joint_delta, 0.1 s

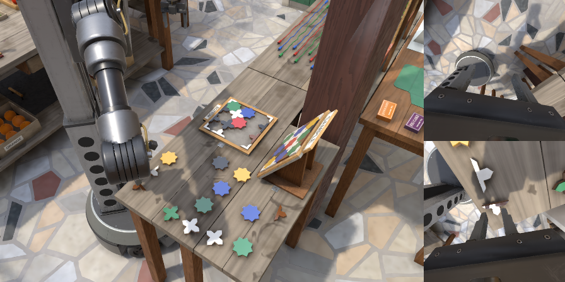R joints 15 71 -108 129 3 -58 -117, 71 -363 852, -1 0 -100, 50 -86 0, 31. L joints 79 64 -111 131 -68 -23 45, 318 379 984, 0 -1 -100, 95 -30 0, 80. Torso joints 915. Base. Camera 192 -1136 1879, 13 65 -75, 98 -19 0

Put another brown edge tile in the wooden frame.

R473501499481558523456500 B500500500
